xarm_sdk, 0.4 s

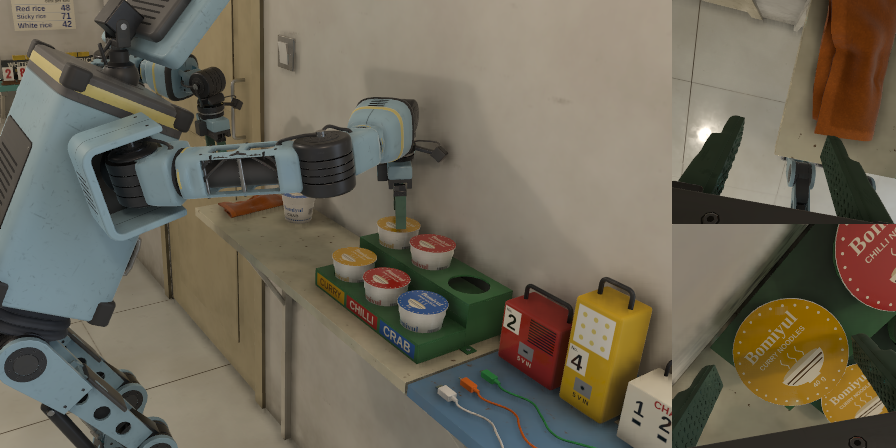R 579 -334 153, 7 -5 -100, -56 -83 0, 100. L 426 269 123, 11 1 -99, 1 -100 -1, 60. Base. Camera -281 -1426 692, 50 78 -38, 85 -53 3
right.set_servo_cartesian([579.4, -334.2, 153.0, 179.9, -4.8, -34.1])
right.set_gripper_position(772)
left.set_servo_cartesian([426.5, 269.2, 123.3, -179.7, -6.1, 0.5])
left.set_gripper_position(462)
base.move(0.0, 0.0, 0.0)

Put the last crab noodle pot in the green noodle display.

right.set_servo_cartesian([576.9, -232.5, 175.3, 180.1, -6.0, -28.0])
right.set_gripper_position(795)
left.set_servo_cartesian([426.7, 269.7, 123.1, -179.7, -6.1, 0.5])
